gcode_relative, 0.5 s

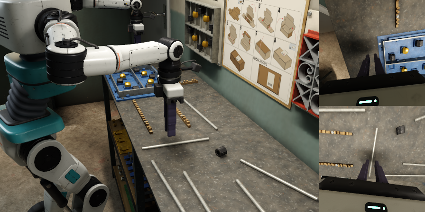R 217 -532 60, 0 0 -100, -48 -88 0, 22. L 625 147 81, -1 1 -100, -42 -91 0, 17. Base. Camera -365 -1151 552, 59 68 -43, 75 -67 -2

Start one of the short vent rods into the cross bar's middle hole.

T1 G91 G1 X-1.1 Y-0.5 Z-17.5
